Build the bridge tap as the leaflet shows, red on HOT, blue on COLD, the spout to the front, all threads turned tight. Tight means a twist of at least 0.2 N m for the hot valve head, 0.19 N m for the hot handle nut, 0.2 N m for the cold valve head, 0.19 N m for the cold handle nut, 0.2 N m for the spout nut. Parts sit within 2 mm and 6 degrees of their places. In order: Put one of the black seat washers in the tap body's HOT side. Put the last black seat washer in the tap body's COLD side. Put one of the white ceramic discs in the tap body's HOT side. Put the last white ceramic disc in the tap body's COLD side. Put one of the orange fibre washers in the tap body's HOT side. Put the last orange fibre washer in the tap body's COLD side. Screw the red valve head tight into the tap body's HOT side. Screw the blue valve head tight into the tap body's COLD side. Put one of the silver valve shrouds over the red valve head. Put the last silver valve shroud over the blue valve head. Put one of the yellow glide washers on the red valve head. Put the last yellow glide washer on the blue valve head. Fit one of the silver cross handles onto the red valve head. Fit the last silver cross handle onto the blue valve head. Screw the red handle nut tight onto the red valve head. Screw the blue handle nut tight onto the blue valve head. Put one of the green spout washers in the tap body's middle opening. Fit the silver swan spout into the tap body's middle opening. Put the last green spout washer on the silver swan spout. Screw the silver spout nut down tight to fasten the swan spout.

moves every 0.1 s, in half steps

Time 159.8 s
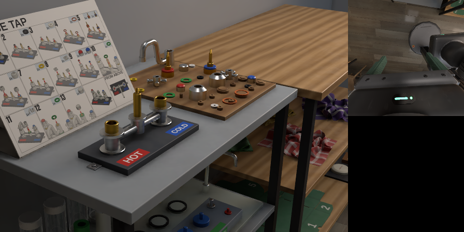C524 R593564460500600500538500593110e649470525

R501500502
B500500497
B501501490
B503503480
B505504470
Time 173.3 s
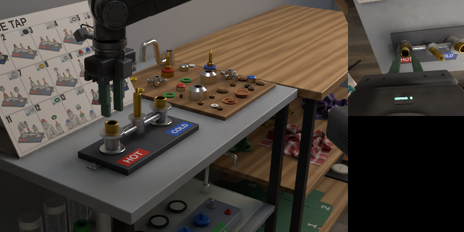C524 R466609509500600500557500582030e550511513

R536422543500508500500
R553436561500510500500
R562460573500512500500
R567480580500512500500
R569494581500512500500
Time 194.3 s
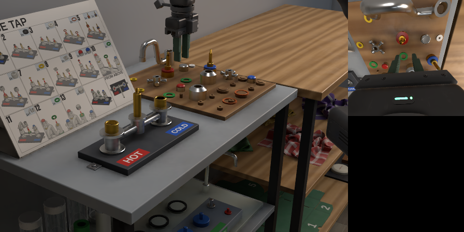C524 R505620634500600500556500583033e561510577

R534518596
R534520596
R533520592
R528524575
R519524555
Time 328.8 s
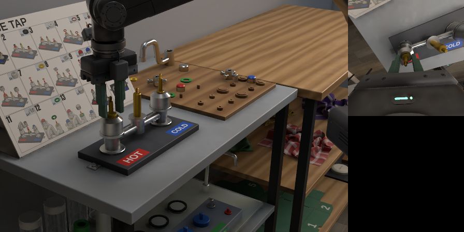C524 R465612508501600500576499565032e549512512

hold
hold
R501470502
R502440506
R503416522499496503500
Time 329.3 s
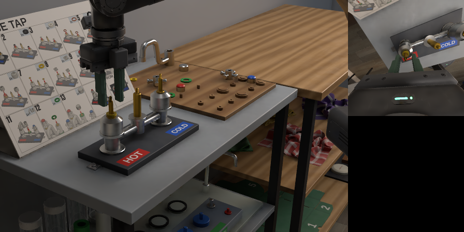C524 R466603509500600500575500566032e551510513

R503410543500492500500
R504432572500484500500
R504466595500476500500
R505492610500472500500
R505508611500470500500
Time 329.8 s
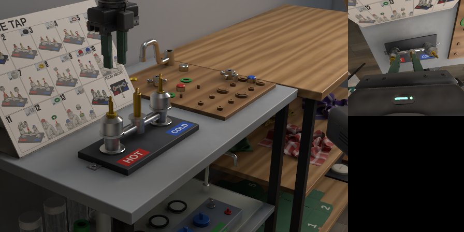C524 R466592532500600500561500579032e554504524

R505516611500470500500
R505516610500470500500
R505516610502470499500
R505514610502470499500
R505514610500470500500
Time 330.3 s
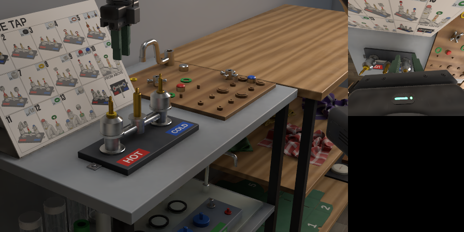C524 R467596562500600500536500593032e552506538

R505516610500470500500
R505516610501472502500
R507514609501472502500
R507514609502470499500
R504514608502470499500
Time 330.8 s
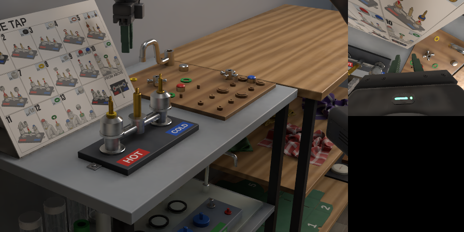C524 R468601592501600500509500600032e548513553

R504516608500470500500
R506518607500470500500
R505530603501470502500
R504544593501472502500
R504568574502474499500
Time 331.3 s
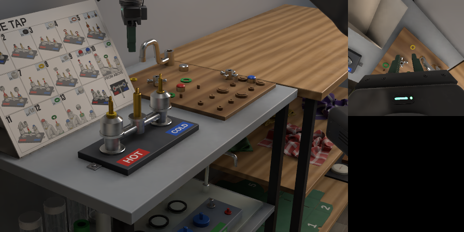C524 R468610620500600499481501598032e544527569

R503586551502478499500
R504582526501486502500
R503564510
R503534501
R502512499
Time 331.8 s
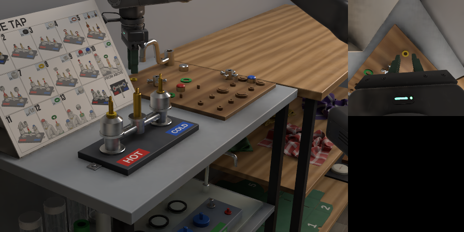C524 R468627626500600499473500596032e540539575

hold
hold
hold
hold
R503496495
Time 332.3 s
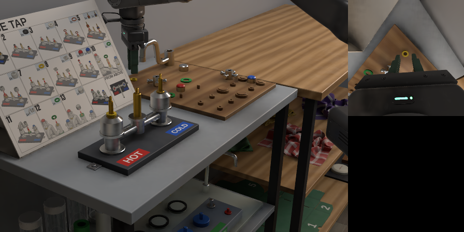C524 R468627626500600500473500596032e540539575

hold
hold
hold
R503518497
R503536497502500499500
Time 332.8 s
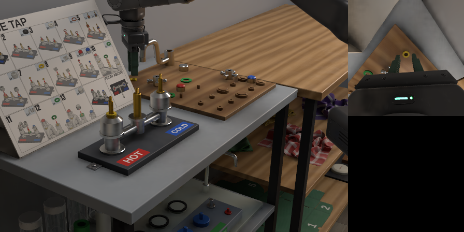C524 R469630625500600500473500596032e540539575

R501532497
R502516499
R504506499
hold
hold
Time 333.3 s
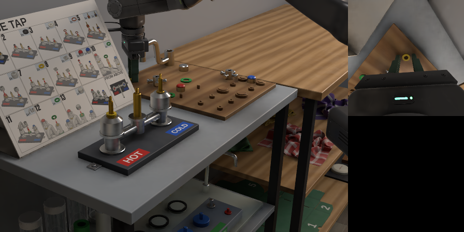C524 R469634625500600500473500596032e539541575

R501498497500500500494
hold
R502498499
hold
R502498499500500500494
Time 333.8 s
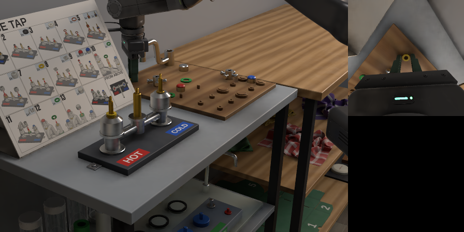C524 R468634625500600500473500596021e539542575

hold
R501498497500500500494
hold
hold
hold
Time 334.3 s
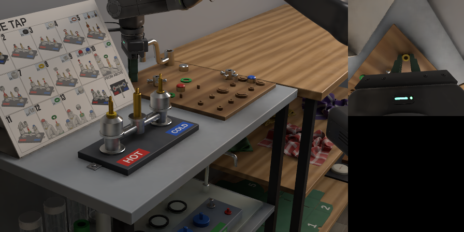C524 R468634625501600500473500596021e539542575

R504490499
R503480497
R505464490501506502500
R507450477500514500500
R516438451500522500500
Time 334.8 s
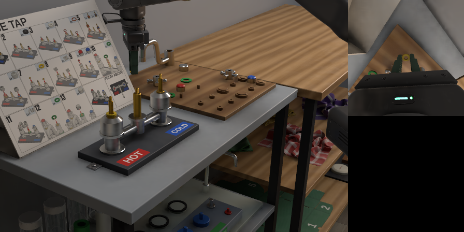C524 R469626622500600500480500598021e541536573

R523434426500526500500
R526436410500528500500
R527446406500530500500
R529454405500530500500
R530456403497528499500
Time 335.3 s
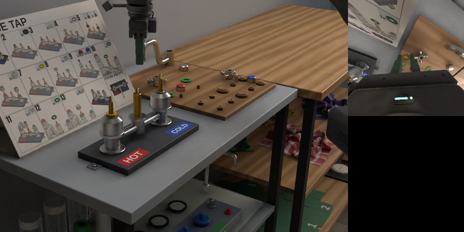C524 R476611597500600501507499600021e549513559

R530458401497528499500
R527460399500530500500
R527462399500530500500
R530462401500528500500
R530464401500528500500
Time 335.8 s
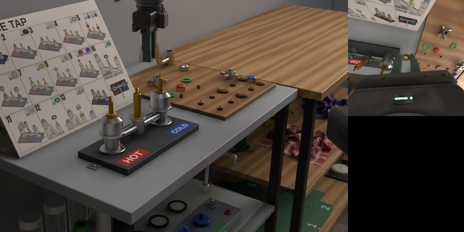C524 R484601570500600501534499594021e560498544

R529466399498528501500
R529472399497530499500
R529482405499528498500
R522500430500520500500
R512516458498512501500
